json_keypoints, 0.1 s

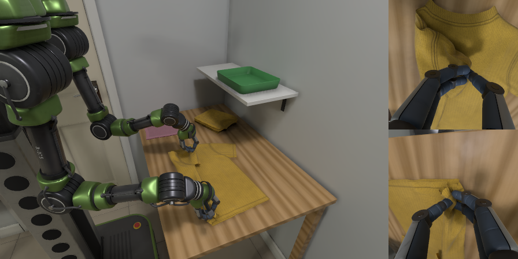R 459 -312 810, 27 3 -96, -96 -12 -27, 0, tips 0 -7 145, 12 6 147, -12 5 147. L 490 32 833, 0 0 -100, 99 12 0, 0, tips 0 26 148, 12 19 133, -12 19 135. Base. Camera 269 -746 1457, 27 81 -52, 94 -33 -3
{"right": {"points": [427.4, -316.3, 925.3, 468.9, -311.1, 812.4, 449.8, -313.4, 807.0], "thumb": [0.0, -7.4, 145.2], "index": [11.5, 5.5, 146.9], "middle": [-11.5, 4.8, 147.2]}, "left": {"points": [489.9, 32.0, 953.4, 499.8, 33.2, 833.4, 479.9, 30.8, 833.4], "thumb": [0.0, 26.0, 147.6], "index": [11.5, 19.0, 133.2], "middle": [-11.5, 18.9, 134.7]}, "base": [0.0, 0.0, 0.000]}

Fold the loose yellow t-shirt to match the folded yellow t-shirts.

{"right": {"points": [427.4, -316.4, 925.3, 469.0, -311.1, 812.4, 449.8, -313.4, 807.1], "thumb": [0.0, 30.4, 115.6], "index": [11.5, -25.8, 126.8], "middle": [-11.5, -27.6, 126.0]}, "left": {"points": [492.1, 31.6, 951.7, 502.0, 32.8, 831.7, 482.1, 30.4, 831.7], "thumb": [0.0, 15.8, 145.3], "index": [11.5, 26.2, 126.8], "middle": [-11.5, 28.1, 125.5]}}
